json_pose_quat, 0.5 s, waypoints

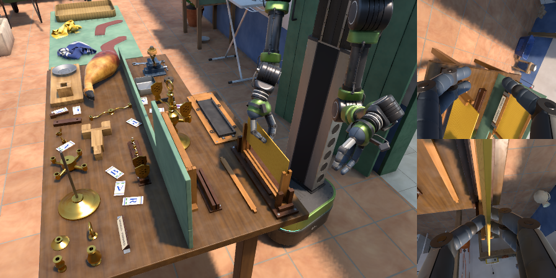R 525 209 202, 5 52 -86, -97 23 8, 0, tips 0 -8 145, 12 7 146, -12 7 147. L 521 501 280, 67 3 -74, 74 3 67, 44, tips 0 31 145, 12 -30 146, -12 -30 146. Base. Camera 1265 843 947, -47 -63 -62, -80 59 1
{"right": {"position": [0.525, 0.209, 0.202], "rotation": [0.185, -0.589, 0.762, 0.195], "gripper": 0.000, "thumb": [0.000, -0.008, 0.145], "index": [0.012, 0.007, 0.146], "middle": [-0.012, 0.007, 0.147]}, "left": {"position": [0.521, 0.501, 0.280], "rotation": [0.249, 0.646, 0.673, 0.261], "gripper": 0.044, "thumb": [0.000, 0.031, 0.145], "index": [0.012, -0.030, 0.146], "middle": [-0.012, -0.030, 0.146]}, "base": [0.000, 0.000, 0.000]}

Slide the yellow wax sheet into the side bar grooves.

{"right": {"position": [0.525, 0.209, 0.142], "rotation": [0.186, -0.589, 0.762, 0.194], "thumb": [0.000, 0.001, 0.140], "index": [0.012, -0.002, 0.143], "middle": [-0.012, -0.001, 0.143]}, "left": {"position": [0.521, 0.502, 0.280]}, "base": [0.000, 0.001, -0.001]}
